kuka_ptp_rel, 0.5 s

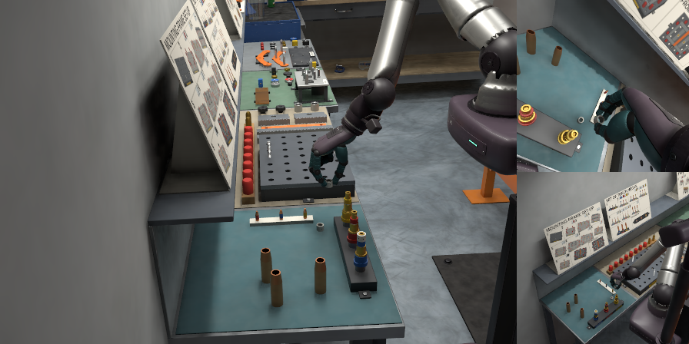R joints 67 58 48 134 26 -35 -68, 422 -85 138, 1 0 -100, 100 -7 1, 11, tips 15 32 124, 23 59 125, 6 57 125, -10 42 57, -21 41 51. Torso joints 878. Base. Camera 650 1075 753, -5 -89 -45, -100 8 -6

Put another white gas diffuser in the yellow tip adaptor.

PTP_REL {A1 -1.12, A2 3.29, A3 -0.04, A4 4.87, A5 -2.69, A6 -7.76, A7 2.51}
GRIP(0.0)
